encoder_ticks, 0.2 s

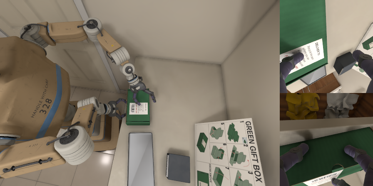R joints 97 -3 -122 105 -52 -39 112, 424 -14 881, 56 23 -80, 5 95 31, 63, tips 0 -40 146, 0 40 146. L joints 90 11 -101 69 -39 -1 -41, 561 -6 952, 38 -53 -76, 88 -5 47, 87, tips 0 55 146, 0 -49 146. Torso joints 518. Base. Camera 538 -268 1670, -1 41 -91, 100 -6 -4
3154,2015,662,3242,1455,1606,3326,63,0,-40,146,0,40,146,3075,2168,902,2836,1600,2038,1578,87,0,55,146,0,-49,146,518,0,0,2048

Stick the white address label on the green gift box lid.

3155,2015,662,3241,1455,1607,3325,63,0,-40,146,0,40,146,3072,2218,916,2973,1586,1962,1624,95,0,55,147,0,-57,146,517,0,0,2048
